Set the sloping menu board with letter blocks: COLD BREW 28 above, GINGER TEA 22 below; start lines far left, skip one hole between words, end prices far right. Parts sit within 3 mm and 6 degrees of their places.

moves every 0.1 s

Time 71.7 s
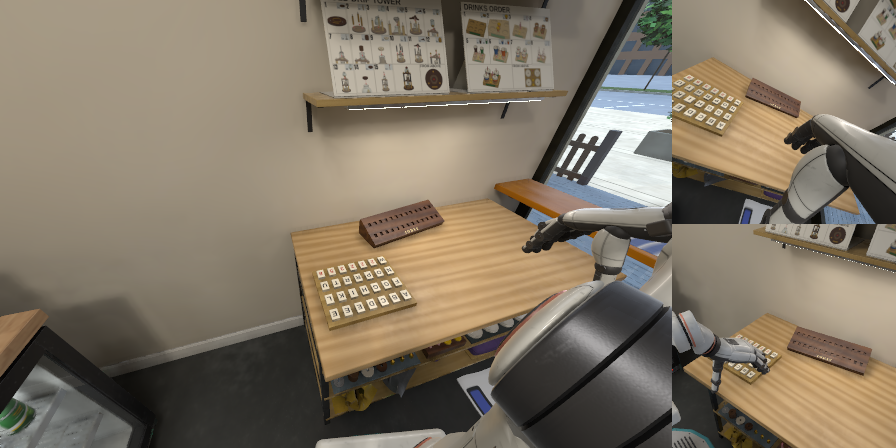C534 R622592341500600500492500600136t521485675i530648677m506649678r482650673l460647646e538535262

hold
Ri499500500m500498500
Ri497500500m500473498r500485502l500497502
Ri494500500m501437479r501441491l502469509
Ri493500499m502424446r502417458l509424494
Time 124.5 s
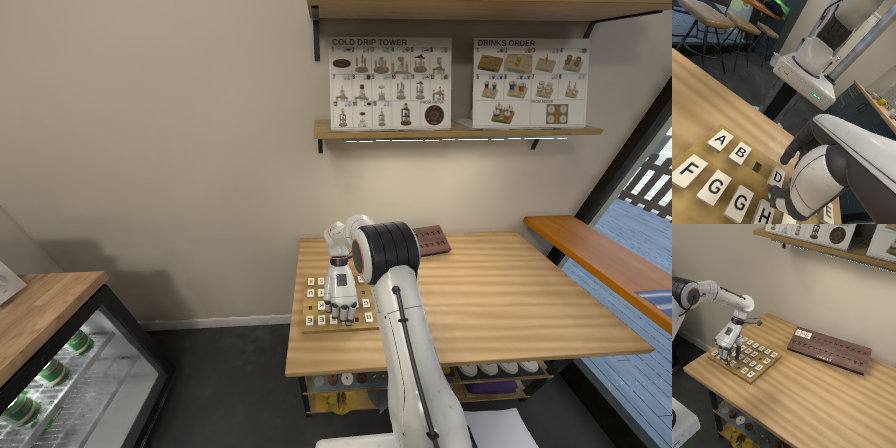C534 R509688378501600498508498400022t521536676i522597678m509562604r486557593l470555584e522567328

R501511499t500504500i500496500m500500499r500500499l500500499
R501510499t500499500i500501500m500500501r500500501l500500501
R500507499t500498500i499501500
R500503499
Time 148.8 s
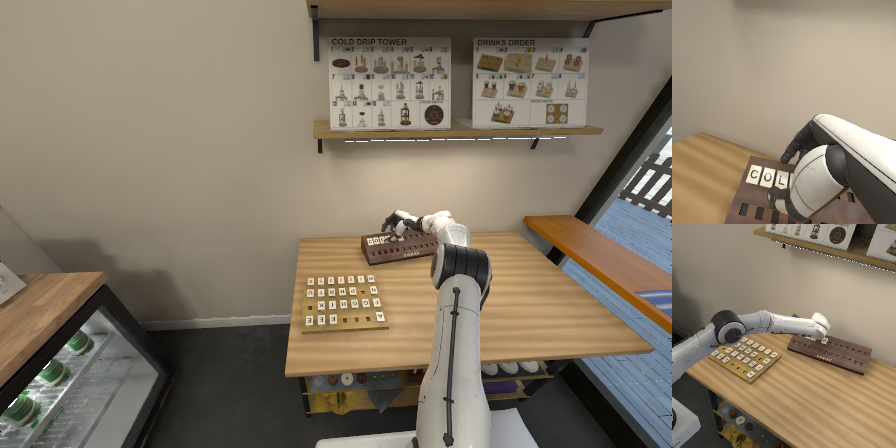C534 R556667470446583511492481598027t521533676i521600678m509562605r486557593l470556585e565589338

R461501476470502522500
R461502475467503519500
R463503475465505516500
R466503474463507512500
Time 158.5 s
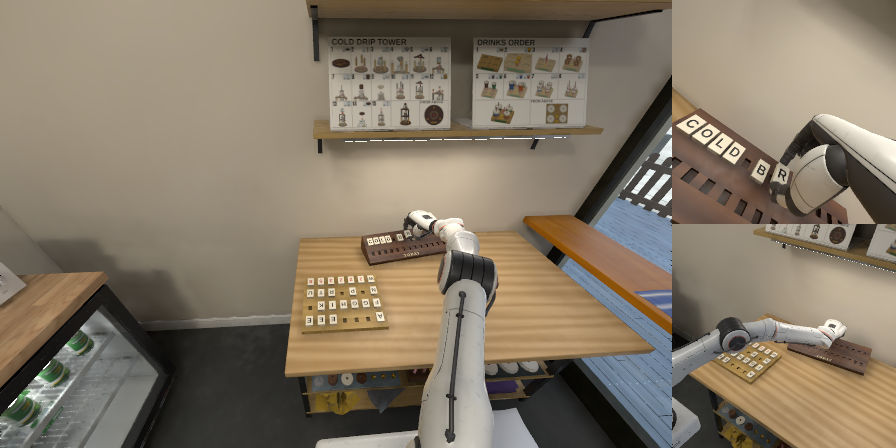C534 R589673482489591541477458588017t522541676i521595678m509564589r486561579l469559572e570593337

R498506502
hold
hold
hold
hold
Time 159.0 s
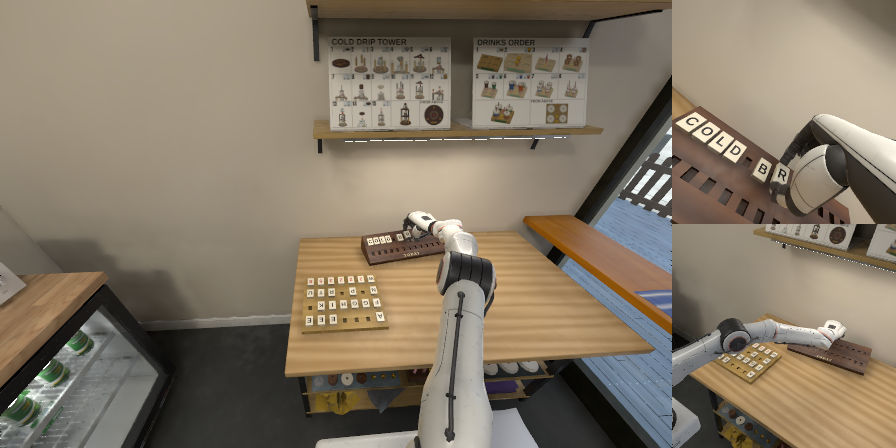C534 R588674482489591541478458588017t522541676i521595678m509564589r486561579l469559572e570595338

R498499499
R498499499
R498499499
hold
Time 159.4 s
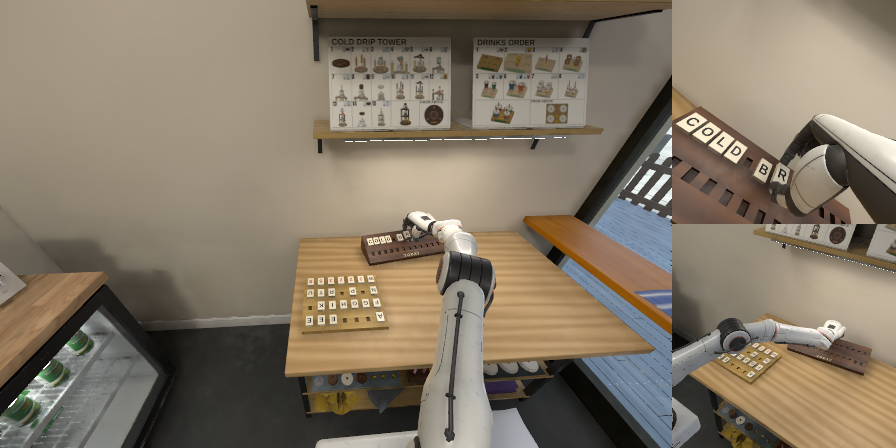C534 R588674482489591541478458588017t522541676i521595678m509564589r486561579l469559572e570594338

hold
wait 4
R500502500
R500505501501500499500
R499507502
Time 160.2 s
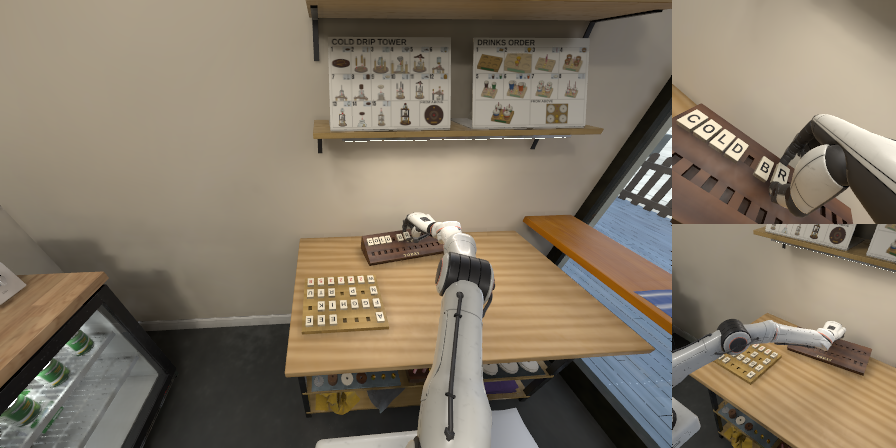C534 R588676483490591541478457588017t522541676i521595678m509564589r486561579l469559572e570596338

R498506502
R498505502
R499503501
R500501500
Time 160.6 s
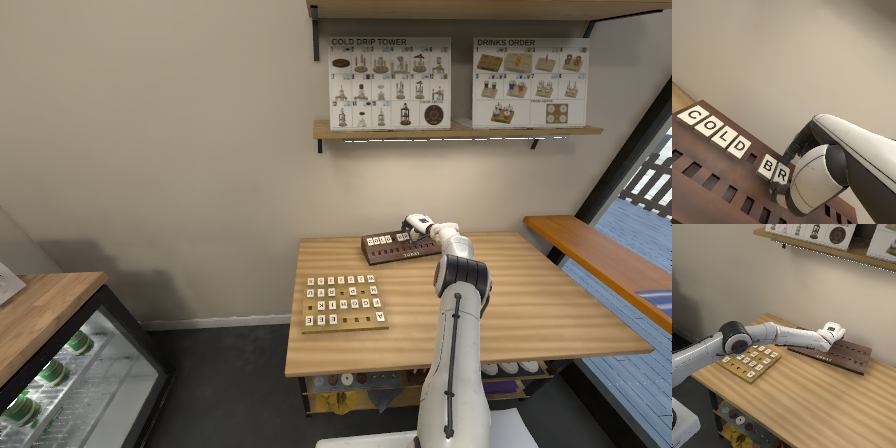C534 R587679484490590542477457588017t522541676i521595678m509564589r486561579l469559572e570598339

hold
hold
Rt500511498
hold
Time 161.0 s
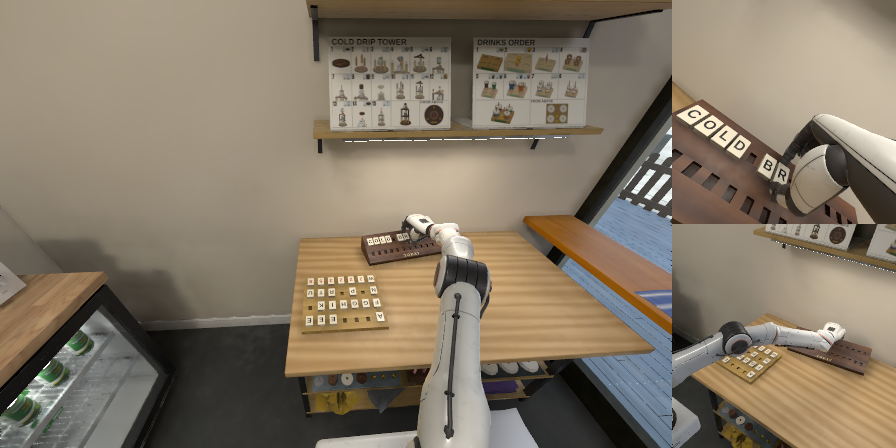C534 R588679484490590542477457587018t522540676i521594678m509564589r486561579l469559572e570599339

hold
R500498499
hold
hold
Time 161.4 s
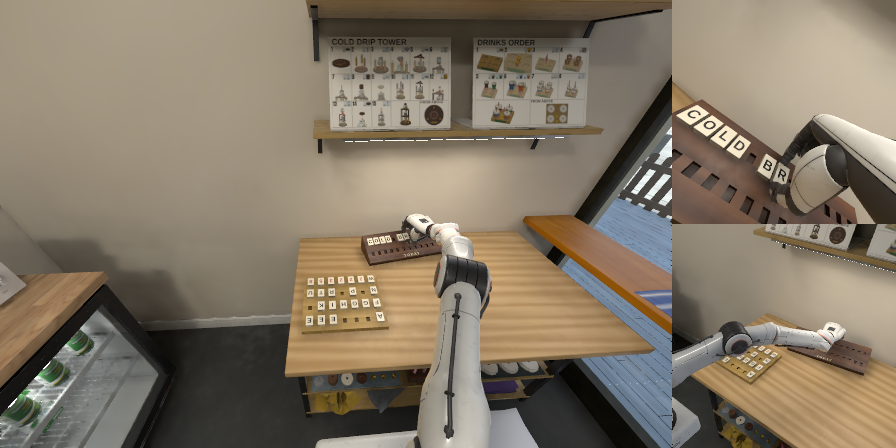C534 R588679484490590542477457588018t522540676i521594678m509564589r486561579l469559572e570598339

hold
Rt500506499i501494499
Rt499500500i500499500
Rt500499500i500501500
Rt500499500i500502500
Rt500498500i500502500
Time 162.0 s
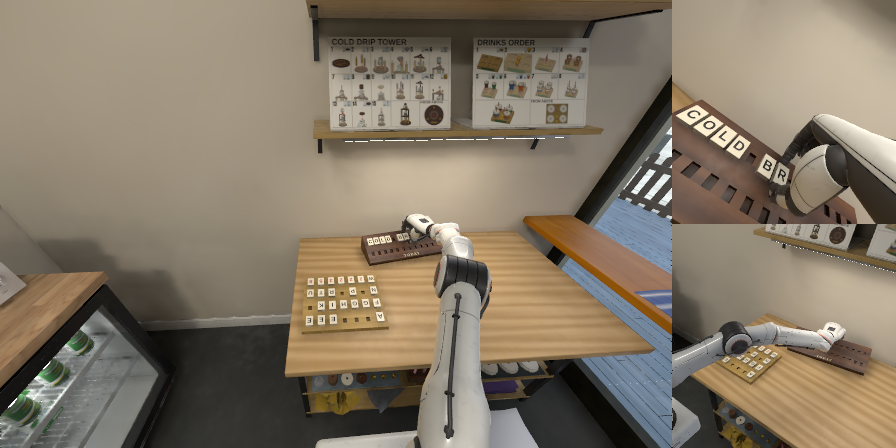C534 R588679484490590542478457587020t522539677i521596678m509564589r486561579l469559572e570598339

Rt500497500i500503500
Rt500496500i500503500
Rt500496500i500502500m500498507r500497506l501498505
Rm500499508r500498505l500498504
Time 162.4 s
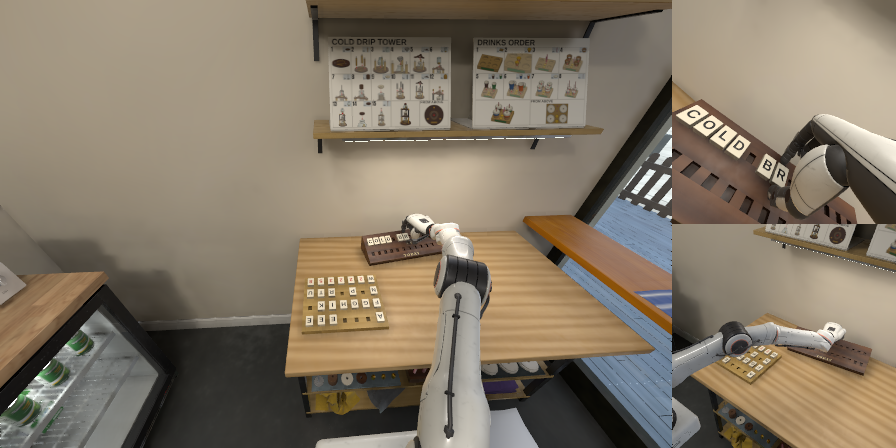C534 R588679484490590542478457587026t521534677i521600678m509563591r486560581l469559573e570599339

Rm500500508r500497509l501497508
R499496497m500499509r500500506l500499505
R500492495r500500505l500500504
R500484492500500501500r500500503l501500502
